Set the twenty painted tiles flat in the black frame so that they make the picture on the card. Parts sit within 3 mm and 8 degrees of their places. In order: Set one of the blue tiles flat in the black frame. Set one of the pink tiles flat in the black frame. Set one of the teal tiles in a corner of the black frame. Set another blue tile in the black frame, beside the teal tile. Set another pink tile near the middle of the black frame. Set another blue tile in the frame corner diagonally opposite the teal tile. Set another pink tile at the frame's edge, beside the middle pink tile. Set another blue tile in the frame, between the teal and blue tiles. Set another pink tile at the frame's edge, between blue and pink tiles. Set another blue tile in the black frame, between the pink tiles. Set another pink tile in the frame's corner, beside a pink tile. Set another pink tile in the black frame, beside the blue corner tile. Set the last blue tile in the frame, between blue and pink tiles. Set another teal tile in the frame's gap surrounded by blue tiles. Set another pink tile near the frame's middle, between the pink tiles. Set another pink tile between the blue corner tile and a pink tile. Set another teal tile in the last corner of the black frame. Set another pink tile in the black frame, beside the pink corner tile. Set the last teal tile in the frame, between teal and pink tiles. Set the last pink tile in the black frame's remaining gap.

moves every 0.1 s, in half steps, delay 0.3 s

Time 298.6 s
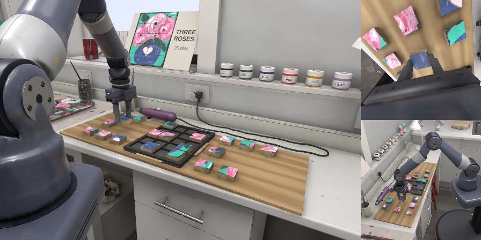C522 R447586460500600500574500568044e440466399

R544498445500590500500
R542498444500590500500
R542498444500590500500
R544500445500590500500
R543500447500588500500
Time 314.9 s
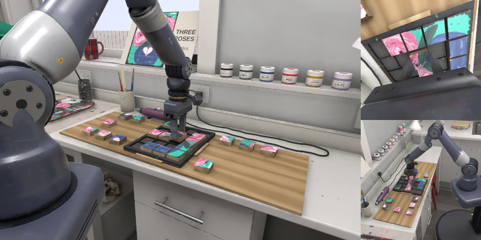C522 R498590433500600500449500414044e469466388

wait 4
R500502500
R500504500
R500506500
R500508500
R500510500
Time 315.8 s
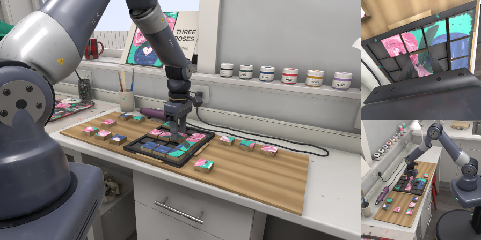C522 R498591433500600500449500414044e469466389

R501510498
hold
R499500497
hold
hold
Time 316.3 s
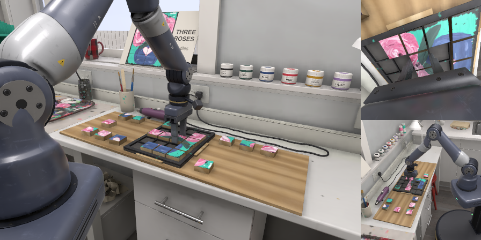C522 R499594433500600500449500414044e470468390

R498500499500500500515
R498500499500500500512
hold
hold
R501496498
R501482498
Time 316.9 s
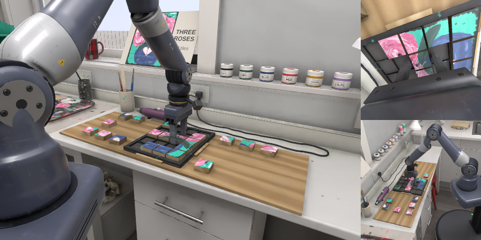C522 R498594433500600499449500414056e470468390

R502470496502500501500
R511470476
R522476451500498500500
R537484422500496500500
R546490402500494500500
R551496391500492500500
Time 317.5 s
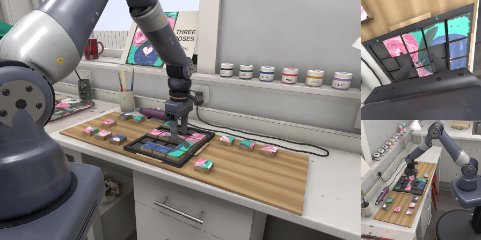C522 R499589431500600500450500414056e469464386

R550502393499492497500
R542508405498494499500
R533510427498496499500
R522508451
R511504474500498500500
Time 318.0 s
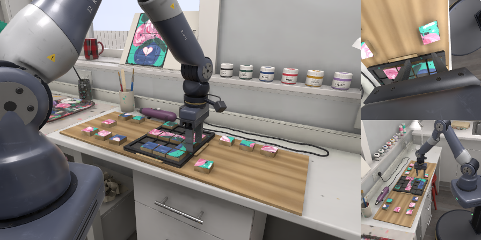C522 R512587402500600500455500411056e477458370

R504500491
hold
hold
R498500499
hold
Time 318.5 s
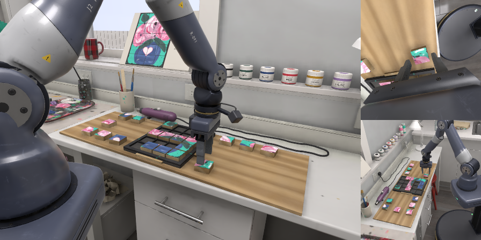C522 R517589393500600501457500410056e480458367

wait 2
R500510500
R498520499
R498526499
R500526500
R500518500
R500508500499500497460
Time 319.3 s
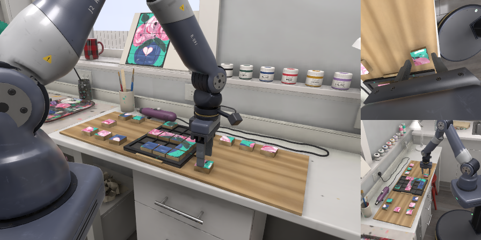C522 R516592393500600500457500410056e482460368

R498502499499500497460
R498500499500500500460
R500498500500500500460
R500496500500500500490
R498480499500500500490
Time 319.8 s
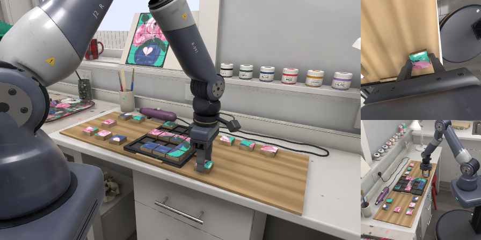C522 R516595393501600500457500410045e483462370

R499464502500498500490
R500460524500480500500
R503466552500460500500
R505476581500438500500
R509486603500420500500
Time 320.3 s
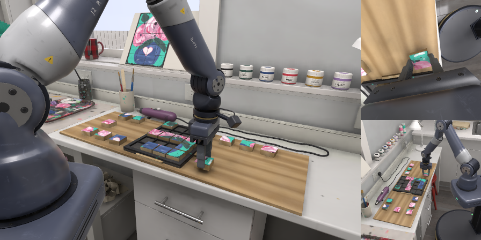C522 R517590394501600500459500409044e480459368

R509492613500412500500
R509496613500410500500
R511502614500410500500
R510506610500414500500
R507508597502424501500
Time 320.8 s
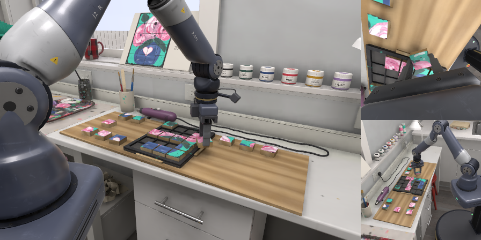C522 R519585420500600500527500404044e478466381

R505508577503438499500
R503506547501460498500
R500504524500480500500
R500508509502492501500
R500514500
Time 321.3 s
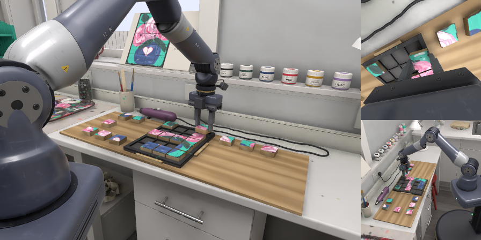C522 R522587444500600500581500441044e479477392

R501512498
R501508498
hold
hold
hold
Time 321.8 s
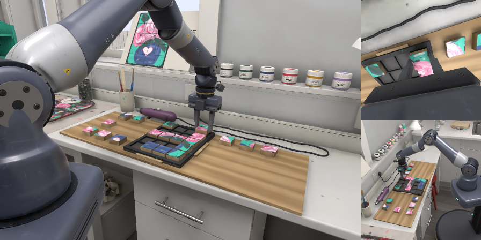C522 R522591448500600500586500449044e480481394

hold
hold
hold
R498500499
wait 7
R499502497500498500500
R499506497
R501508498
R501508498
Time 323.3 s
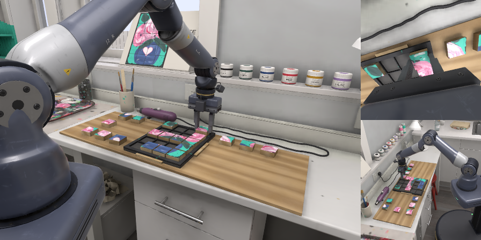C522 R522591448500600500586500449044e480481394

R498508499
hold
hold
hold
R501498498500500500514
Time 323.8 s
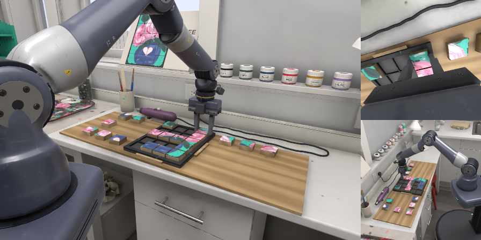C522 R522594448500600500586500450044e481483395

R501498498500500500512
hold
hold
R498490499
R498476499
R508468492
